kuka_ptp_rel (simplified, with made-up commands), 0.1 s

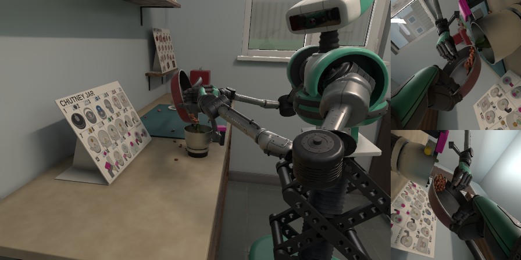R joints 10 46 -9 116 130 -32 -150, 535 -142 996, 93 36 -6, -33 89 31, 0, tips 15 41 124, 21 53 126, 4 52 125, -13 55 122, -27 53 108. L joints 45 59 -45 122 95 -16 -110, 541 64 1018, 93 -34 -15, 34 94 -6, 0, tips 16 -40 124, 22 -52 126, 3 -52 125, -11 -53 120, -27 -58 109. Torso joints 224. Base. Camera 332 1004 1244, 16 -94 -32, -98 -17 3

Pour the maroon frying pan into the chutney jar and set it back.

R: PTP_REL {A1 2.01, A2 -1.37, A3 -0.94, A4 -2.08, A5 -0.06, A6 -0.60, A7 -0.34}
L: PTP_REL {A1 1.01, A2 -1.85, A3 0.31, A4 -2.36, A5 2.42, A6 -2.23, A7 -3.08}
